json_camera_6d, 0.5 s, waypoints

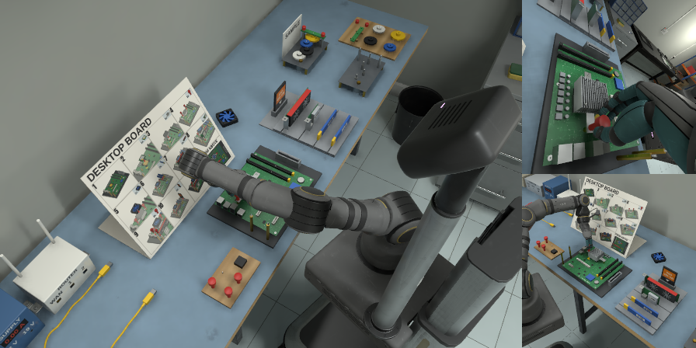R -67 49 1325, 0 61 80, 94 -28 21, 16, tips 12 24 104, 20 52 105, 6 53 106. Base. Camera 1157, 0 -61 -79
{"arm": {"position": [-0.067, 0.049, 1.325], "rotation": [-0.351, -0.744, 0.569, 0.936, -0.281, 0.210], "gripper": 0.016, "thumb": [0.012, 0.024, 0.104], "index": [0.020, 0.052, 0.105], "middle": [0.006, 0.053, 0.106]}, "base": [0.000, 0.000, 0.000]}

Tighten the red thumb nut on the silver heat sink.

{"arm": {"position": [-0.067, 0.050, 1.326], "rotation": [-0.361, -0.741, 0.566, 0.932, -0.291, 0.214], "gripper": 0.027, "thumb": [0.012, 0.020, 0.104], "index": [0.020, 0.058, 0.105], "middle": [0.006, 0.060, 0.105]}, "base": [0.000, 0.000, 0.000]}
